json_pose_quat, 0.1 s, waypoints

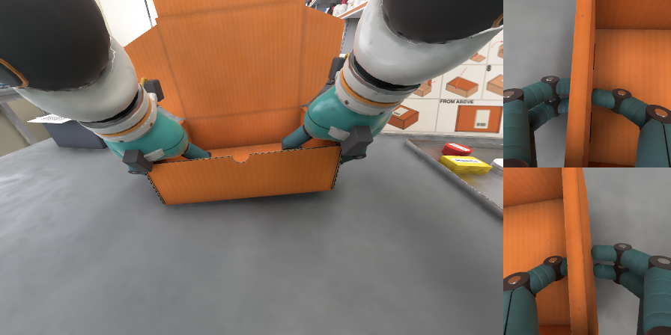R 453 -109 36, 56 0 -83, -1 -100 0, 8, tips 0 -12 129, 12 12 131, -12 13 131. L 449 129 11, 56 3 -83, 4 -100 0, 8, tips 0 12 128, 12 -13 130, -12 -13 130. Base. Head 0 34. Camera 197 0 189, 82 0 -57, 0 -100 0
{"right": {"position": [0.453, -0.109, 0.036], "rotation": [0.001, 0.956, -0.003, 0.294], "gripper": 0.008, "thumb": [0.000, -0.012, 0.129], "index": [0.012, 0.012, 0.131], "middle": [-0.012, 0.013, 0.131]}, "left": {"position": [0.449, 0.129, 0.011], "rotation": [0.007, -0.955, -0.020, -0.294], "gripper": 0.008, "thumb": [0.000, 0.012, 0.128], "index": [0.012, -0.013, 0.130], "middle": [-0.012, -0.013, 0.130]}, "base": [0.000, 0.000, 0.000], "head": [-0.001, 0.600]}

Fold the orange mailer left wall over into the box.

{"right": {"position": [0.445, -0.128, 0.125], "rotation": [-0.002, 0.972, 0.007, 0.237], "gripper": 0.041, "thumb": [0.000, -0.033, 0.129], "index": [0.012, 0.029, 0.130], "middle": [-0.012, 0.029, 0.130]}, "left": {"position": [0.448, 0.132, 0.086], "rotation": [0.006, -0.967, -0.020, -0.256], "gripper": 0.035, "thumb": [0.000, 0.030, 0.130], "index": [0.012, -0.027, 0.130], "middle": [-0.012, -0.028, 0.130]}, "head": [0.001, 0.599]}
